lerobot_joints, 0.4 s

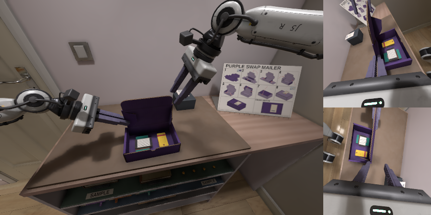R joints 117 29 -97 84 -63 73 -51, 536 -43 222, 20 39 -90, 93 21 29, 54. L joints 107 73 -110 115 -56 38 -60, 484 160 124, 35 -73 -59, -93 -21 -29, 5. Torso joints 251. Base. Camera 157 2 436, 81 2 -59, 3 -100 0
{"right_j1.pos": 117.2, "right_j2.pos": 28.9, "right_j3.pos": -97.1, "right_j4.pos": 83.6, "right_j5.pos": -63.4, "right_j6.pos": 73.4, "right_j7.pos": -50.7, "right_grip.pos": 43, "left_j1.pos": 107.3, "left_j2.pos": 72.7, "left_j3.pos": -109.7, "left_j4.pos": 115.3, "left_j5.pos": -55.8, "left_j6.pos": 37.6, "left_j7.pos": -60.3, "left_grip.pos": 4, "t1.pos": 250.8, "forward.pos": 0.0, "left.pos": 0.0, "turn_left.pos": 0.0}

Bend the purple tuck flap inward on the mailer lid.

{"right_j1.pos": 121.6, "right_j2.pos": 13.1, "right_j3.pos": -95.6, "right_j4.pos": 73.6, "right_j5.pos": -63.7, "right_j6.pos": 77.7, "right_j7.pos": -42.9, "right_grip.pos": 38, "left_j1.pos": 106.9, "left_j2.pos": 72.6, "left_j3.pos": -109.5, "left_j4.pos": 114.7, "left_j5.pos": -55.0, "left_j6.pos": 38.0, "left_j7.pos": -61.5, "left_grip.pos": 0, "t1.pos": 250.4, "forward.pos": -0.1, "left.pos": 0.0, "turn_left.pos": 0.0}
